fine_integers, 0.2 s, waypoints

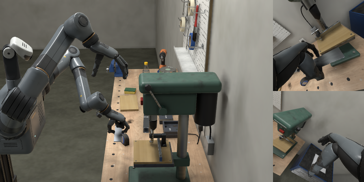R 474 -144 742, 0 0 -100, 100 0 0, 96, tips 17 -13 122, 29 106 124, 6 107 125, -18 107 121. L 481 203 271, 0 0 -100, -99 -16 0, 20, tips 17 -21 108, 26 -70 110, 6 -45 64, -14 -43 57. Camera 574 -1389 1221, 0 91 -41, 100 -1 -1
47435,-14410,74230,-22203,-22204,-13,9600,1682,-1267,12194,2905,10594,12350,560,10698,12462,-1797,10677,12109,48101,20268,27107,23964,-20289,85,2042,1697,-2075,10817,2607,-7009,10955,560,-4525,6404,-1354,-4274,5689

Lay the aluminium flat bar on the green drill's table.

47454,-14428,74229,-22207,-22201,-19,9600,1682,-1267,12195,2905,10594,12350,560,10698,12462,-1797,10676,12109,49980,18968,26466,23963,-20290,86,546,1800,-2962,10512,2506,-6106,10557,560,-4527,6395,-1339,-4279,5681
